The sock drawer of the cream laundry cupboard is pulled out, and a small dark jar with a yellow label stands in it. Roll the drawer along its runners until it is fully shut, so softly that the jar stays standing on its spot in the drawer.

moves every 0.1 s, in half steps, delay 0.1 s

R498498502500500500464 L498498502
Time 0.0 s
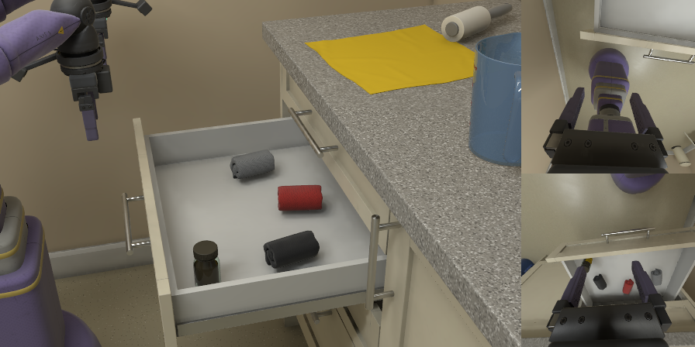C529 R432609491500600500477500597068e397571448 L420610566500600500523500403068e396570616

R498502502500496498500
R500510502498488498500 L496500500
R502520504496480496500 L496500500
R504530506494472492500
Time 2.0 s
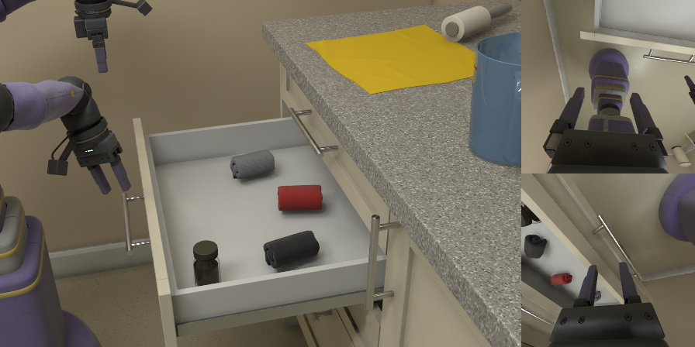C529 R435645501530595496407530523032e406581452 L420609566500600500523500403068e396570615

R491540526494466492500e525524523
R489540528494466492500e523528521
R489540530494468492500e525530525
R489538532494470492500
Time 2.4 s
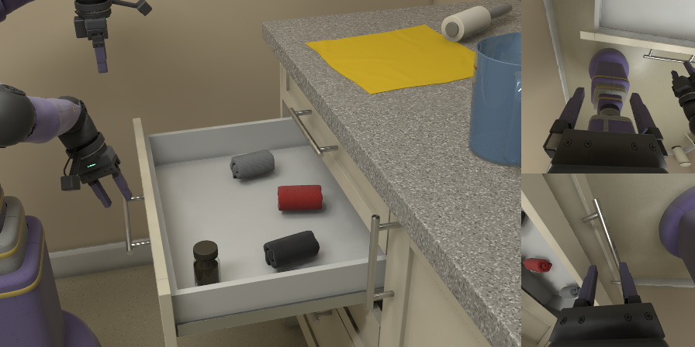C529 R433656508537593500407536494032e412588458 L420610566500600500523500403068e396570615

R489532528496474494500
R491522522498482496500
R492512514500490498500
hold
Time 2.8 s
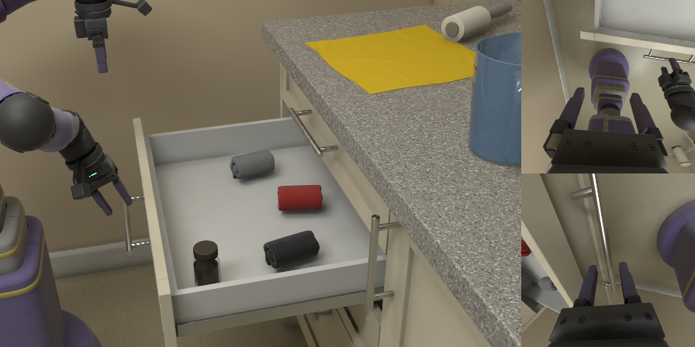C529 R432662513539592503410539480032e415591462 L420610566500600500523500403068e396570615

hold
hold
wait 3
R498496500
hold
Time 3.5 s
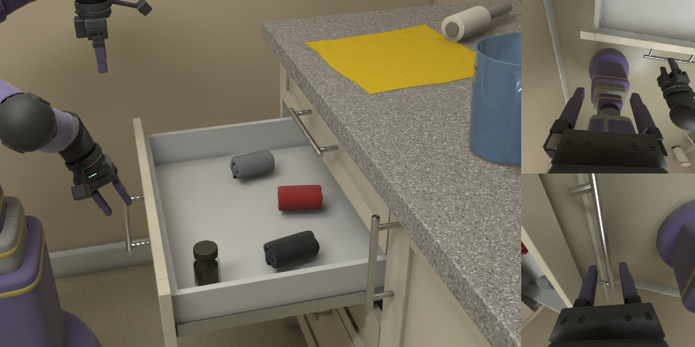C529 R432662513539592504410539479032e416592462 L420610566500600500523500403068e396570615

R498498500
hold
R500502500
R508516500498500498500
R514530500
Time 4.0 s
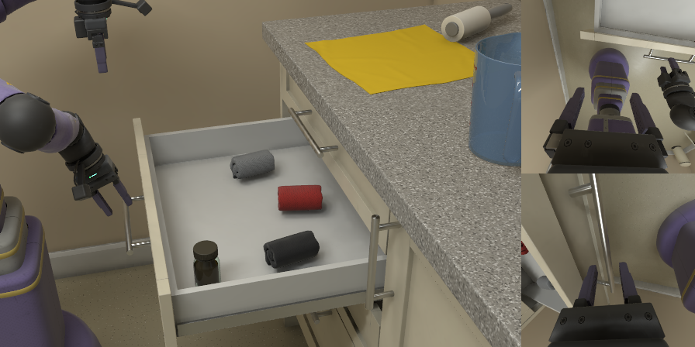C529 R432662513539592504410539479032e416592462 L420610566500600500523500403068e396570615

R514534502
R512530502
R508520502e500516508
R504510500e498512504
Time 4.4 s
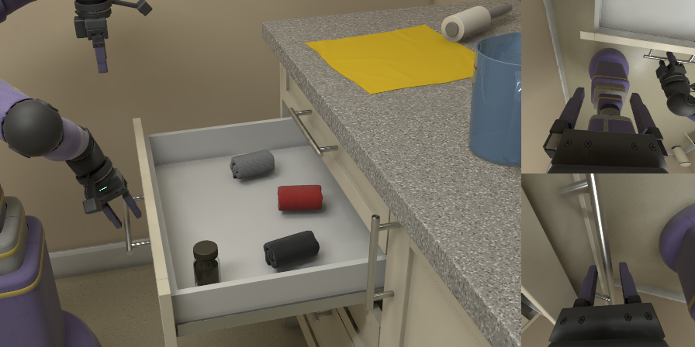C529 R436670514540592503411540479032e417596465 L420609566500600500523500403068e396570615

R500504500e500506502
Re500504502
hold
R498498500498498500468
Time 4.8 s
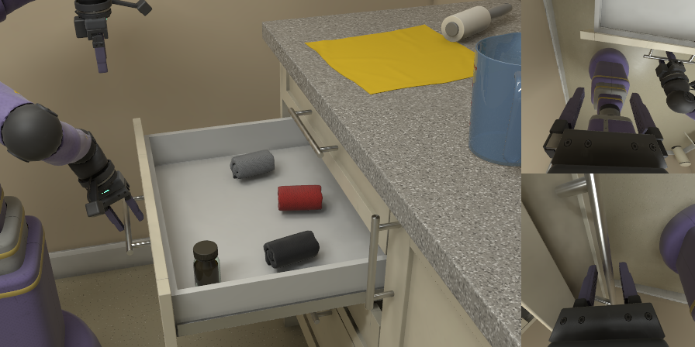C529 R436671513540592503411540479032e416597465 L420609566500600500523500403068e396570615

hold
R498500500500500500500
hold
hold
